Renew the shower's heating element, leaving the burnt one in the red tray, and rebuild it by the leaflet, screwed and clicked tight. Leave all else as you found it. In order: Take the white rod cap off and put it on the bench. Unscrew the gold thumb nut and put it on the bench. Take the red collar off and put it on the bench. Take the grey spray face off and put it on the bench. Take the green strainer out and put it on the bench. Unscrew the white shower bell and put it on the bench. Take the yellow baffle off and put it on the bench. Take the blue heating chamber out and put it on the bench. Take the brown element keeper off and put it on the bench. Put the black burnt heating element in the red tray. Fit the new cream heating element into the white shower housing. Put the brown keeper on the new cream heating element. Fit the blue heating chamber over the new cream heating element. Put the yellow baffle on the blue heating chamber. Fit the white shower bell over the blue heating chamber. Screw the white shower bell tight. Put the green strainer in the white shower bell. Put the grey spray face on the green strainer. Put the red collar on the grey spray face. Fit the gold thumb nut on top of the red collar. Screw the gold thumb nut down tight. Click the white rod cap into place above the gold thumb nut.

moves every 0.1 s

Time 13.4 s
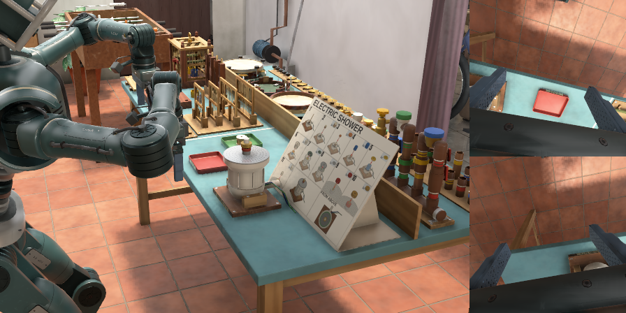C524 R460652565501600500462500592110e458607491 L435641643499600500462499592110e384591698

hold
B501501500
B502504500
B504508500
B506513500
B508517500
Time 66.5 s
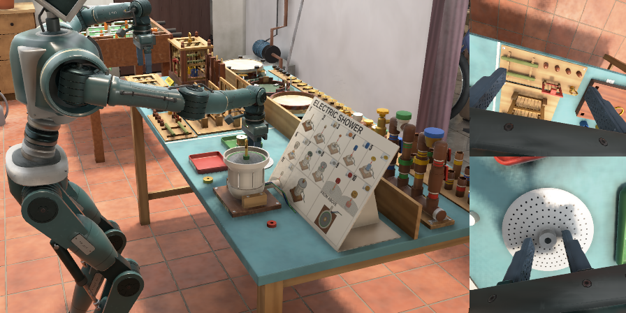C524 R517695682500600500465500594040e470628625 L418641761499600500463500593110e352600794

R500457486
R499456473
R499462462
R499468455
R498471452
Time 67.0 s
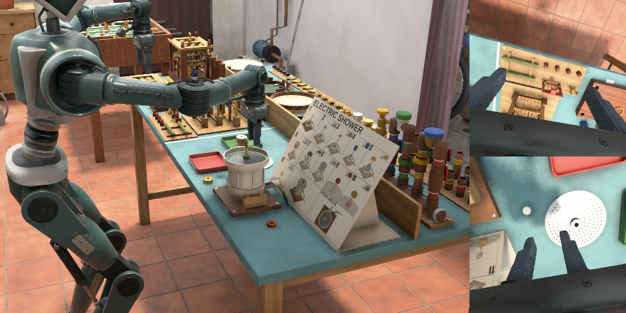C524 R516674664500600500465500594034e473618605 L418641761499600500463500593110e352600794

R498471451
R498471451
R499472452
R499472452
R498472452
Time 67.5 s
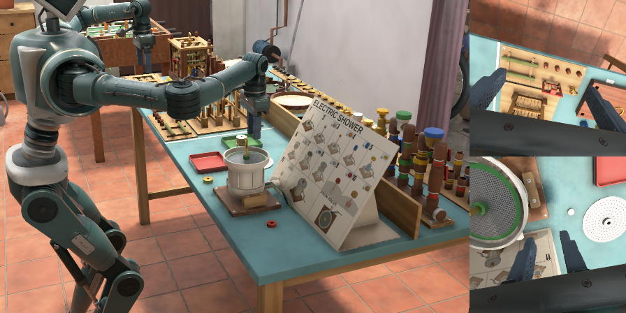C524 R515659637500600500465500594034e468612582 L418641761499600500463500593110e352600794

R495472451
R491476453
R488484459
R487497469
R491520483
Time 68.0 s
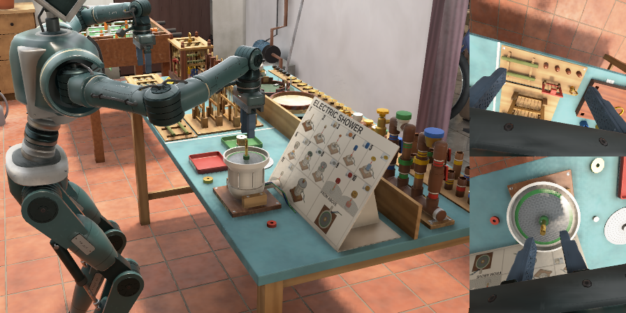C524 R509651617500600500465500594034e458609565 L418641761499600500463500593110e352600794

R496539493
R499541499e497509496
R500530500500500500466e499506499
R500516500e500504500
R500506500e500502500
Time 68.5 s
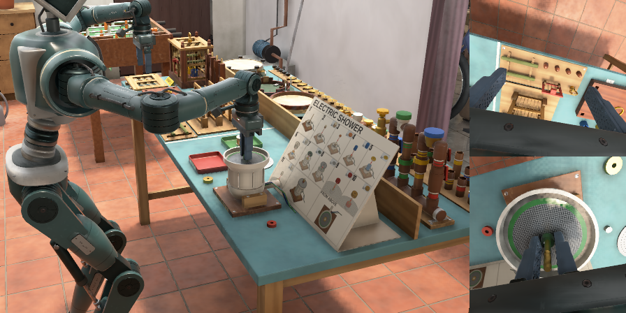C524 R508667616500600500465500594017e456613562 L418641761499600500463500593110e352600794

R501501500e500500500
Re500499500
hold
hold
R500489501
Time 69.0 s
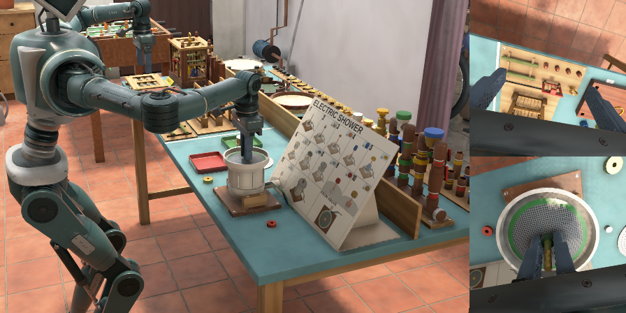C524 R508666616500600500465500594016e456613562 L418641761499600500463500593110e352600794

R500477500
R500465500
R500459500
R499459502
R497466505
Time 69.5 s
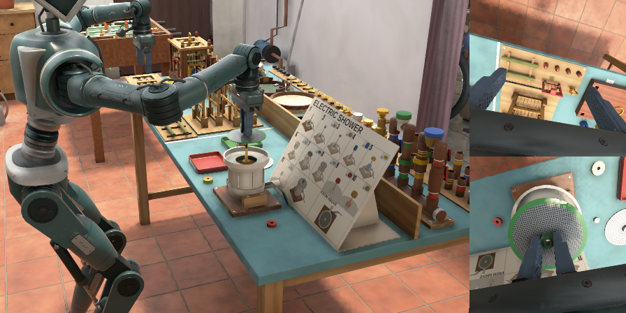C524 R508647616500600500465500594016e457608563 L418641761499600500463499593110e352600794

R491483516
R484500528
R480512538
R480517545e512503519
R480520547e514503524
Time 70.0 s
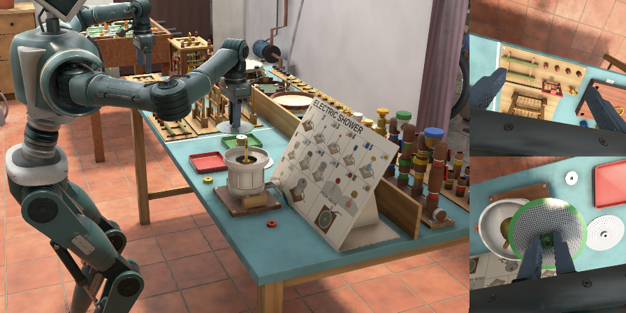C524 R500650635500600500465500594016e462608570 L418641761499600500463499593110e352600794

R480521547e514505526
R482522546e514506529
R482523546
R482523547
R483523546
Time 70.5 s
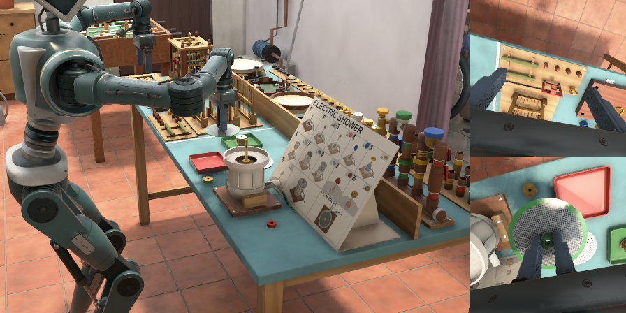C524 R490662660500600500465500594016e469612586 L418641761499600500463499593110e352600794

R483523546
R484524546
R484524546
R484524546
R483524546500500500500
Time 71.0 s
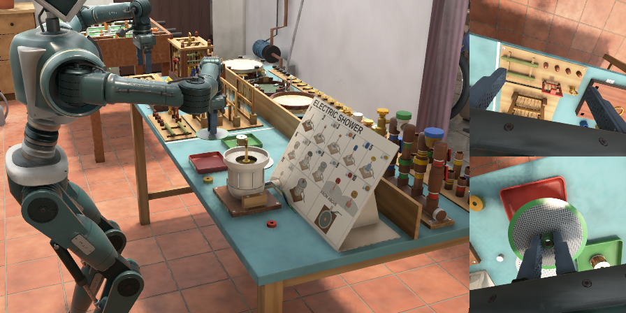C524 R482675685500600500465500594016e473618609 L418641761499600500463499593110e352600794

R484523546
R483524547
R484524546
R485528541
R488531534
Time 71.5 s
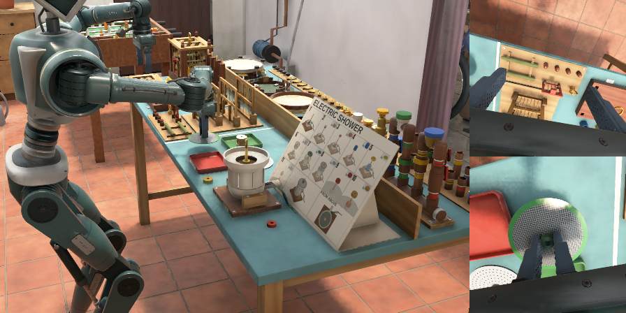C524 R474689709500600499465500594016e469625633 L418641761499600500463499593110e352600794

R493532521
R498528508
R500519501
R500510499500500500517
hold
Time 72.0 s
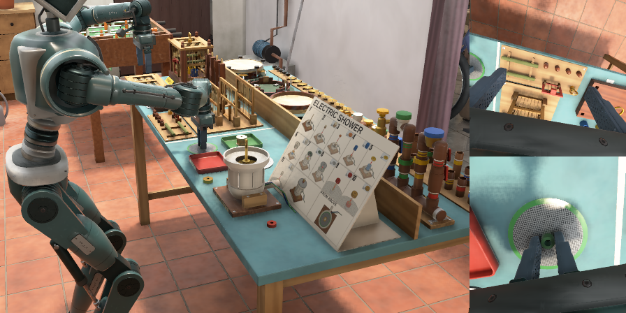C524 R472700713500600500465500594024e465631640 L418641761499600500463499593110e352600794

hold
R501500500
hold
hold
hold
R500484499500501500500
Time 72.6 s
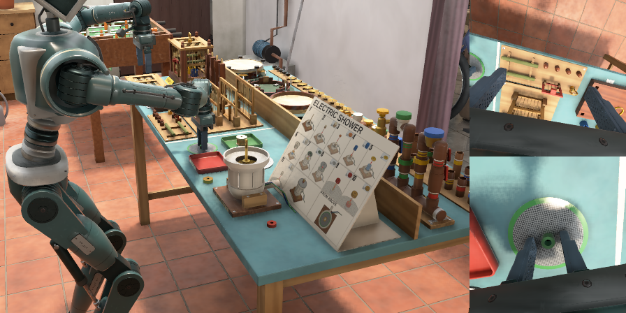C524 R473700713500600500465500594033e465631640 L418641761499600500463500593110e352600794

R502469495500506500491
R510465483500521499500
R516469471500536500500
R521476463500545501500
R523480459500551500500
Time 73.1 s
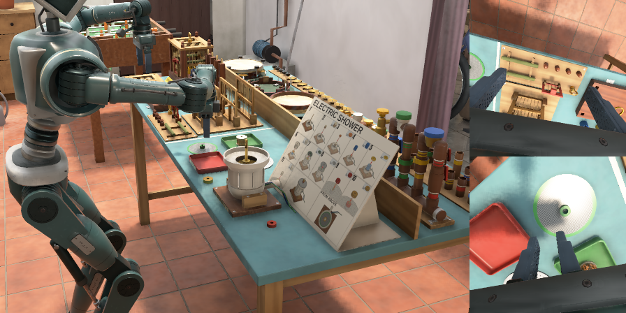C524 R479684702500600500511500599024e470624627 L418641761499600500463500593110e352600794

R523483458500553500500
R523483459500552501500
R524483459499552501500
R523482459499552500500
R523483459499553500500
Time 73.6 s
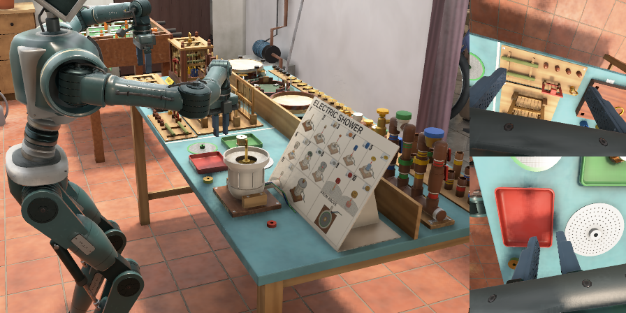C524 R491674679500600500589500546024e473621606 L418641761499600500463500593110e352600794

R523483459500552500500
R524483459500553500500
R523482459500552500500
R523483460499552501500
R522485461499552501500
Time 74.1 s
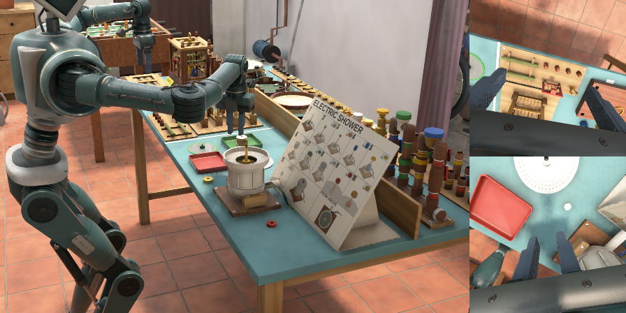C524 R503665657500600500588500453024e470617590 L418641761499600500463500593110e352600794

R521489464500553500500
R519492467500553500500
R518495470499552500500
R517496473499552500500
R516498474500553500500
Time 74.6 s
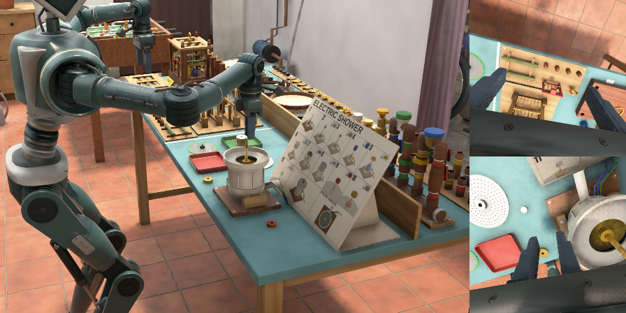C524 R513661639500600500510500400024e467616580 L418641761499600500463500593110e352600794

R515500475500552500500
R514504477500549500500
R512508481500545500500
R508514487499530500500
R504518494499514500475
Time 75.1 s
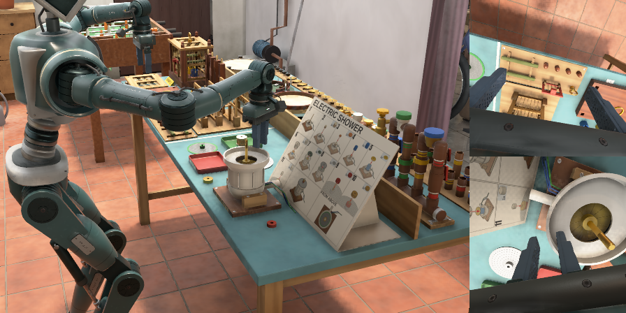C524 R519664628500600500434500425024e465617576 L418641761499600500463500593110e352600794

R501513498500505500500e500500499
R501505500e500497499
R500500500e500498499
Re500501500
hold
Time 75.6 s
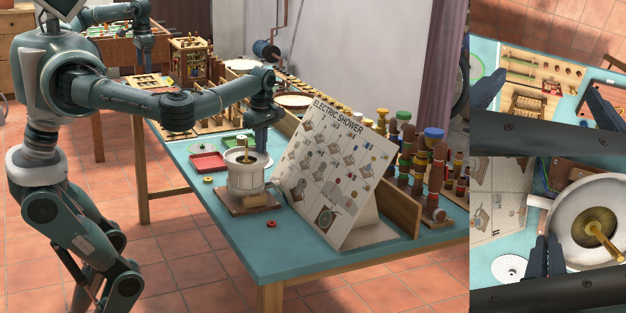C524 R519667627500600500431500428004e465617576 L418641761499600500463499593110e352601794

hold
hold
hold
R496501503500493500500
R492501506500484500500
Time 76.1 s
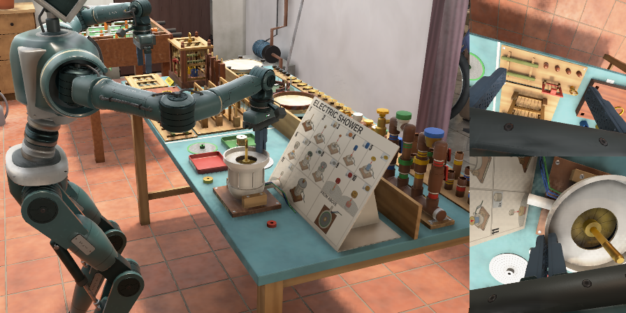C524 R519667627501600500435501424003e465618576 L418641761499600500463499593110e352601794

R487501509500475501500
R482500510500469501500
R477500509500462501500
R475500506500457501500
R474500502500455501500
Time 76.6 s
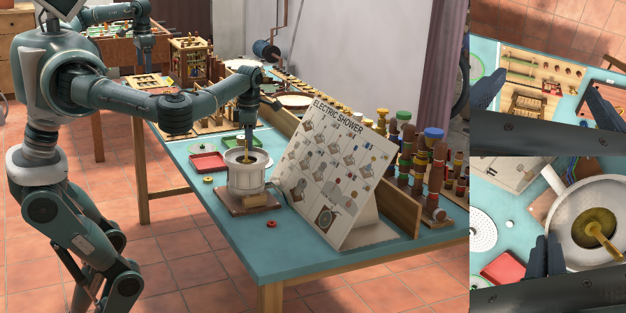C524 R509667631501600500495500400003e463618573 L418641761499600500463500593110e352601794

R474500498500456501500
R475501493500456501500
R477501490500457501500
R479501486500457501500
R482501483500457501500
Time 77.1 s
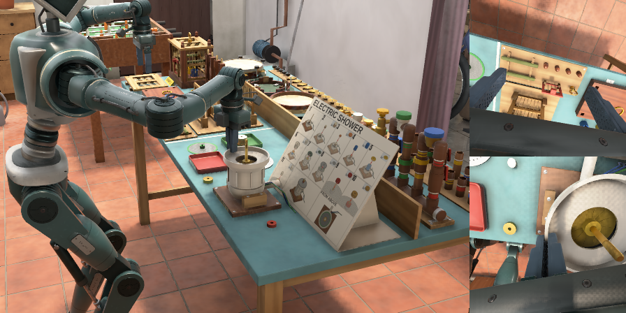C524 R497667627501600500571500429003e458617565 L418641761499600500463500593110e352601794

R485501480500457501500
R488501478500457500500e485493481
R492501476500457500500
R496501475500457500500
R500501475500457500500
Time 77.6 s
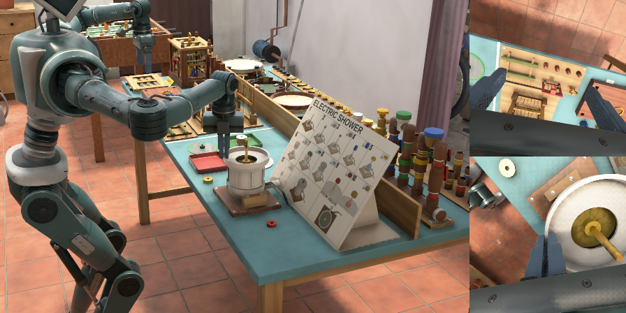C524 R492667616500600500600500503003e450615555 L418641761499600500463500593110e352601794

R504501475500456500500
R509501476500456500500
R512501478500456500500
R516501481500457499500
R519501483500457499500
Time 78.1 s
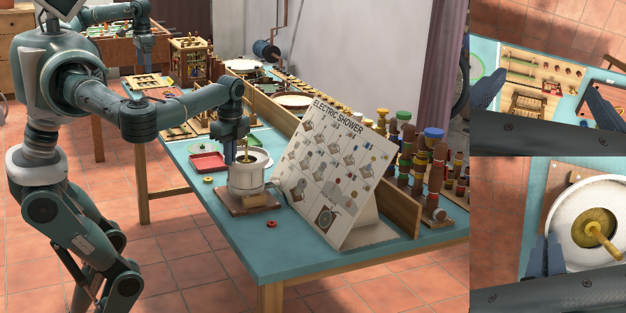C524 R498667604500600500566500575003e445615551 L418641761499600500463500593110e352601794

R522500487500456499500
R524500490500456499500
R525500495500457499500e510499509
R525500498500457499500e512497511
R523500502500461499500e513500513
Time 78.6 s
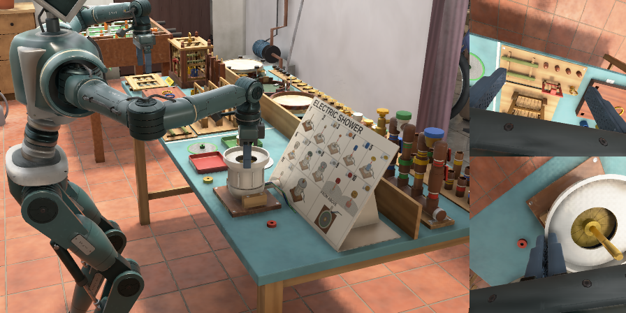C524 R509667600499600500491500600003e449614555 L418641761499600500463499593110e352601794

R519500504500468499513
R511500503501482499500
R505500502501494499500
R501500500
hold
hold
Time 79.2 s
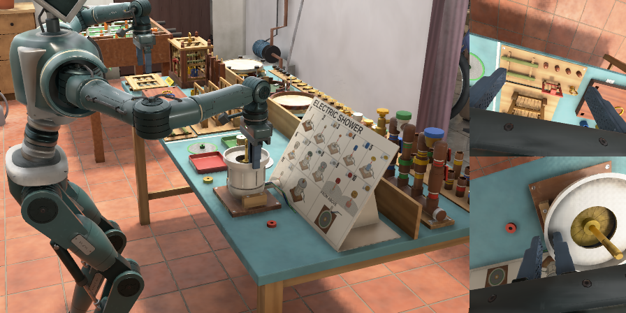C524 R513667601500600500468500595016e452615558 L418641761499600500463500593110e352601794

hold
R492499499500515500500
R484499497500530500500
R478499498500541500500
R475500502500546501500
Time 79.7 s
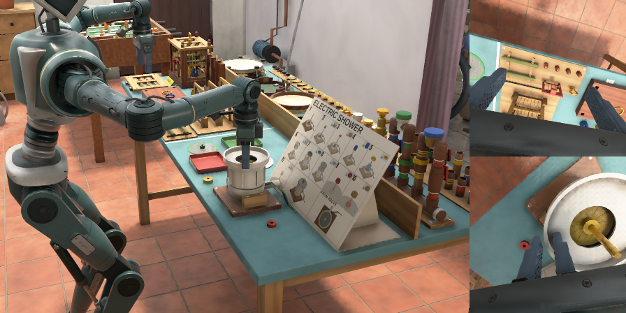C524 R506666600500600500514500599016e448615554 L418641761499600500463500593110e352601794

R475500507500548501500
R475500511500550501500
R478500515500550501500
R481500519500549501500
R486500522499549501500e507500506
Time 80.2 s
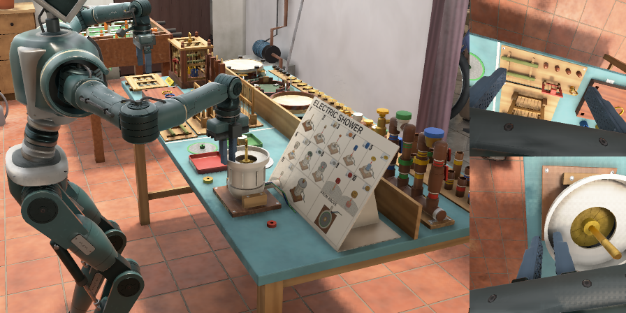C524 R494666608500600500587500550016e445615551 L418641761499600500463499593110e352601794

R489500524499550501500e511499510
R494500526500551500500
R499500526500549500500
R503500523500544500500
R505500519500536500483
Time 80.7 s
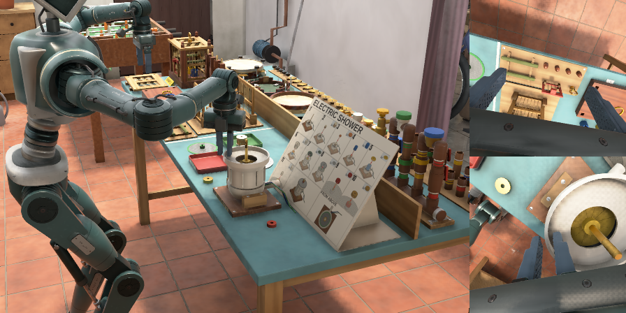C524 R493666621500600500594500466016e452616558 L418641761499600500463499593110e352601794

R503501511500521500500
hold
R500501500
R498501498500498500500
R496501492500489500500
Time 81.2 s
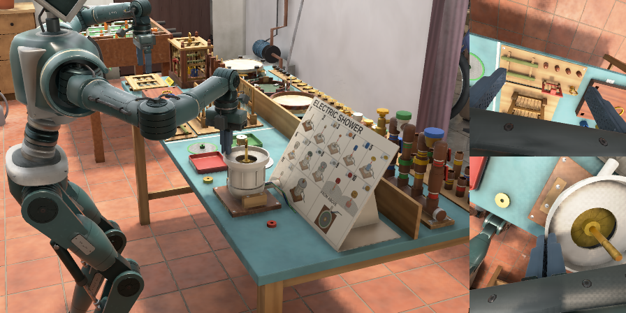C524 R494666623501600500591499458002e454616560 L418641761499600500463500593110e352601794

R495501486500476501500
R495501480500466501500
R497501476500460500500
R501501474500457500500
R505501475500458500500
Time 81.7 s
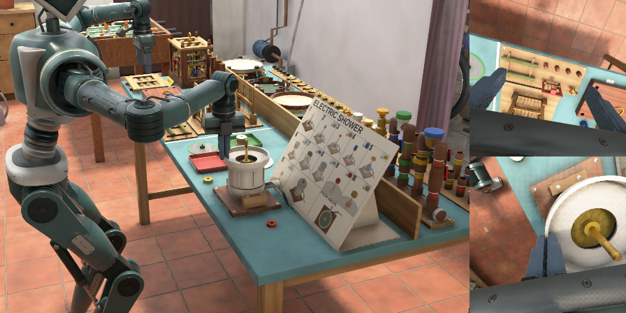C524 R493666612500600500597500525002e448615554 L418641761499600500463500593110e352601794

R509501476500457500500
R513501478500457500500
R517501480500457500500e497497497
R519501483501457500500e501495500
R522501487501457499500e503499503
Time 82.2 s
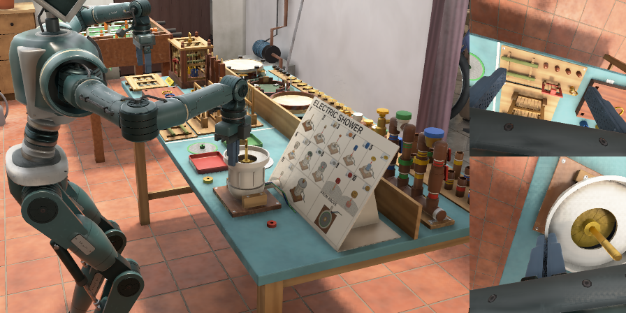C524 R500666602499600500550500587002e445614551 L417641761499600500463500593110e352601794

R524501490501458499500e506500505
R525501494500457499500e510500509
R526501498500458499500e511502511
R523501502500463499500
R519500504501470499500
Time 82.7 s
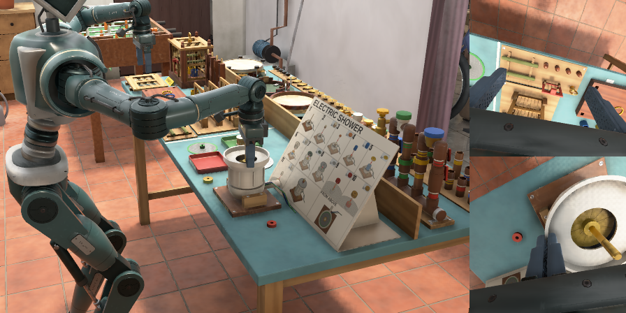C524 R511666600499600499479500598002e451615556 L418641761499600500463499593110e352601794

R512499503501482499500
R505497502
R502497501501499498500
hold
hold
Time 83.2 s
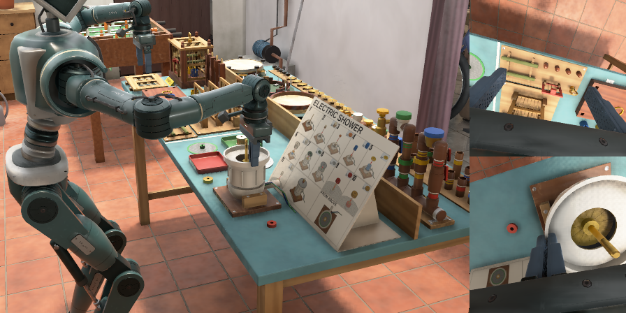C524 R513666600499600499468500595002e452615558 L418641761499600500463499593110e352601794

R502481501
R502463501
R500449500
R500444499
R500444499
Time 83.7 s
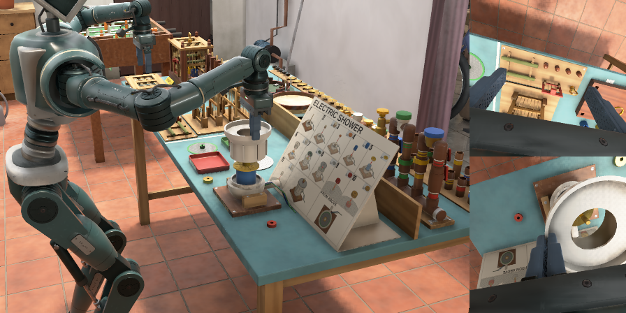C524 R513643600500600500469500595002e454610559 L418641761499600500463499593110e352601794

R500450497500501500500
R502467486500506500500
R504484473500512500500
R506495463500517500500
R507499457500519500500
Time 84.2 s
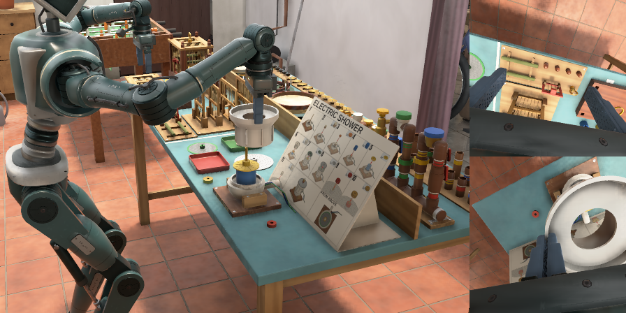C524 R515631588500600500488500599002e453606559 L418641761499600500463499593110e352601794

R507506456500520500500
R507513455500520500500
R507525456500519500500
R507536459500518500500
R507543463500516500500
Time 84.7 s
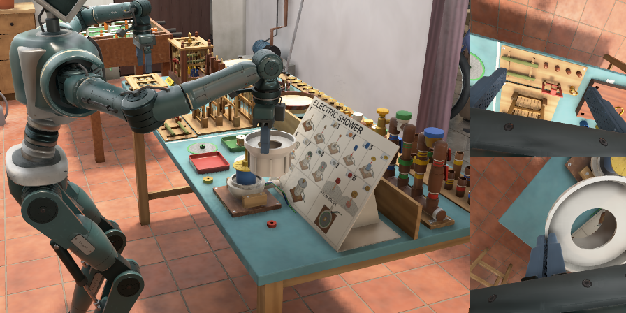C524 R518644564500600500524500597002e448609553 L418641761499600500463500593110e352601794

R506546465500515500500
R506547466500515500500
R506548466500515500500
R506547467500514499500
R506547468500513499500e505508504
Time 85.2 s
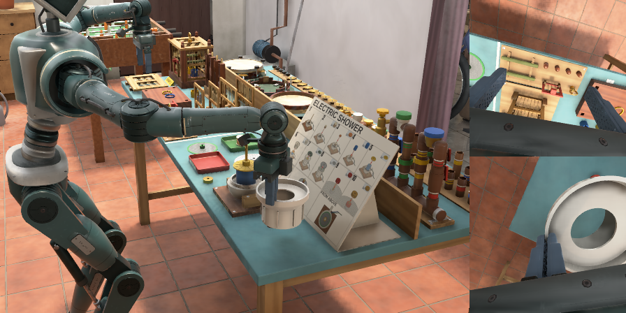C524 R521669546500600500549500587002e446614552 L418641761499600500463500593110e352601794

R504541478500509500500
R503533488500506500500
R501521496
R500510499500500499522
R500503500
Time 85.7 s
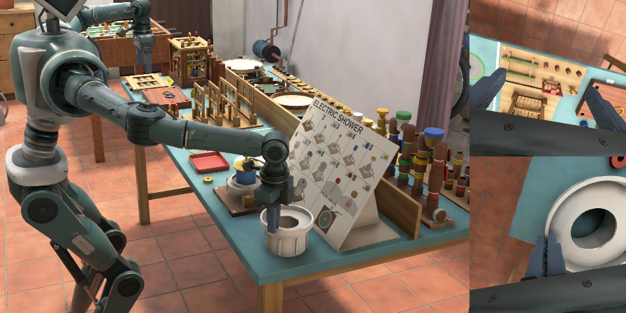C524 R521682541500600500555500583007e448618554 L418641761499600500463500593110e352601794

R500501500500500500500
hold
hold
hold
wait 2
R500485501
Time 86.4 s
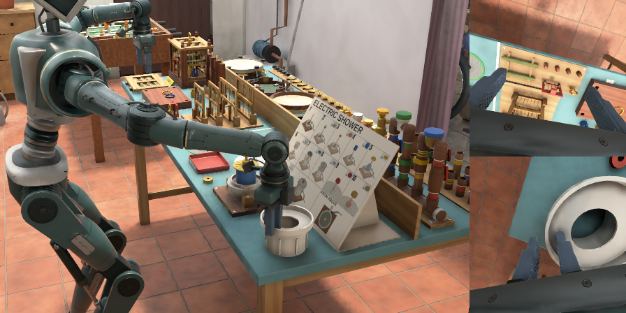C524 R522682541500600500556500583024e448618554 L418641761499600500463500593110e352601794

R499469503500499500514
R497462514500495500500
R495464527500490500500
R493471540500485500500
R491480547500482500500
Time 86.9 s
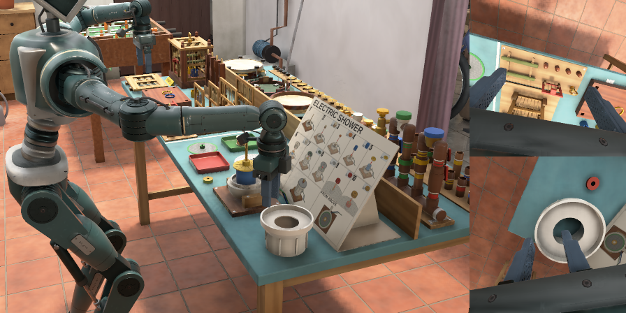C524 R520665552500600500544500590038e445613551 L418641761499600500463499593110e352601794

R490485551500481500500
R490485551500482501500
R491484552500482501500
R491485551501481500500
R490485551501481500500
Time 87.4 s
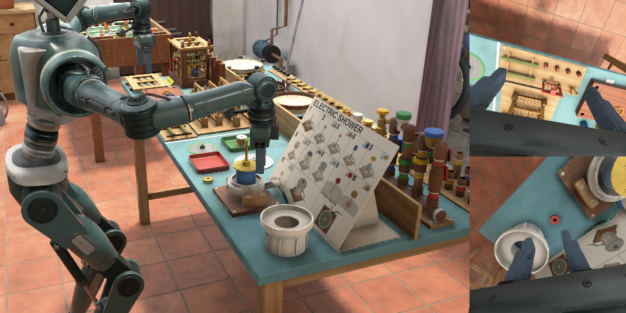C524 R516657579500600499510500599038e446612552 L418641761499600500463499593110e352601794

R490485551500481500500e513495511
R490486551500481501500
R489488550500482501500
R488492549500483500500
R489496546501484500500
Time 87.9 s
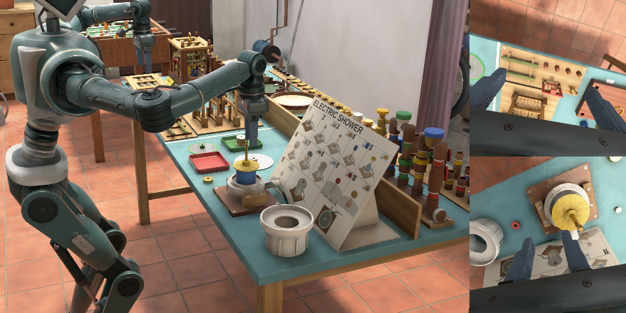C524 R510650607500600499476501597038e454611560 L418641761499600500463499593110e352600794

R492507531501489500500
R496521516500494500500
R499536505
R500545502
R500541500
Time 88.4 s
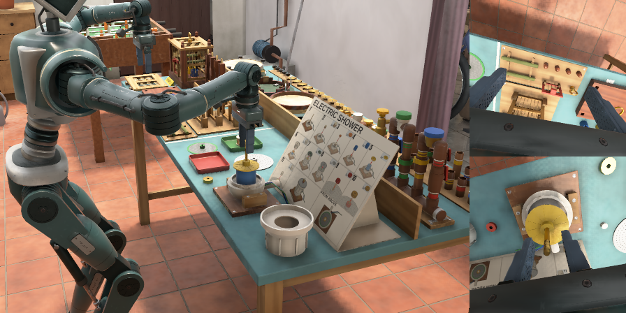C524 R508663616500600499465501594038e457615563 L418641761499600500463500593110e352600794

R500530499501500500462
R500515499
R500505500
hold
R500501500
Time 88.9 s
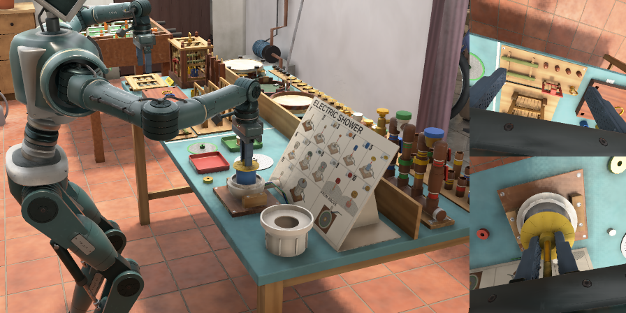C524 R508671616500600500465500594020e456618562 L418641761499600500463500593110e352600794

hold
hold
R500485500
R500467500e502488501
R500452500e503483502
R499446500
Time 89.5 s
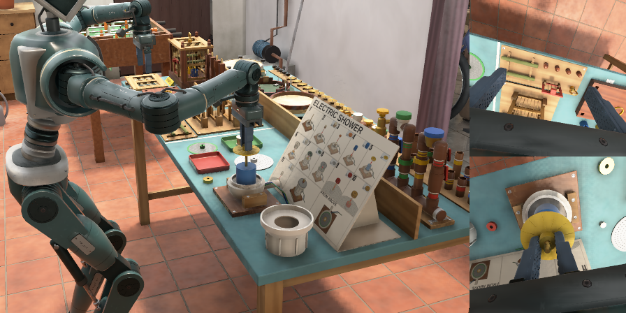C524 R508656616501600500465500594020e456613562 L418641761499600500463500593110e352600794

R497447503
R494455508
R488482520
R483512530
R483533536
